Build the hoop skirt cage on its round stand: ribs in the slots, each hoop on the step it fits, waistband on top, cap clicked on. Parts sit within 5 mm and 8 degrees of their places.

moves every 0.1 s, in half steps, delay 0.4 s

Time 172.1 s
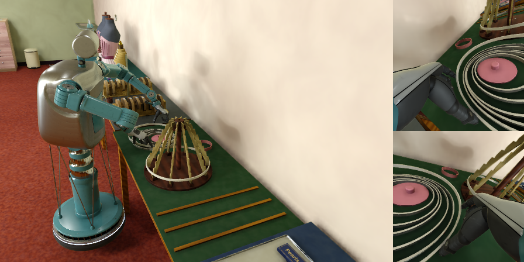C526 R425725660508594533597500474073t515487623i515608623m506543574e420651590 L446725738491594467403500526071t517512622i516395623m506457575e368642776

R524408468t504505501 L518408461i502508503
R525402465t505505501i502497501 L521404458i502508502
R527402463 L522404456
R530402460502498499500i502496502 L524404453498498501500t502498500i502505500
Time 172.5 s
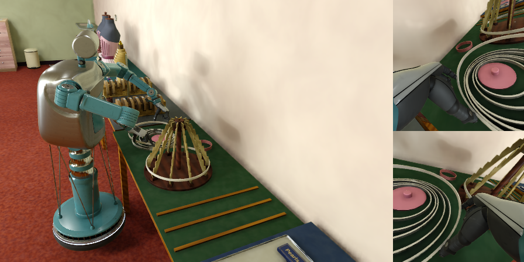C526 R427716657508594533597500474073t514487622i515607623m506543574e423643584 L447716735492594467403500525067t516510623i515400625m506457575e368637778

R532404459 L523406450i502503500
R531406457500498500500t506503501i502495501 L524406447
R533406455t507503501i502494501 L526408446i502504501
R536408452i502494501 L527410444500500500500i502505502
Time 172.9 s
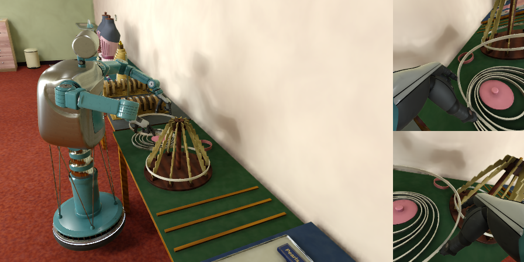C526 R432696649508594533597500475070t514490622i516607623m506543574e424628571 L452696727492594467403500525063t516508623i515404626m506457575e370633778

R537412449502498499500i502494502 L529412442500498500500e551480481
R540414444i501492503 L531416437e559480474
R541416442500496500500i501490503 L533418434498498501500i503505501
R545422439t506504501i501489503 L534424430i503504501
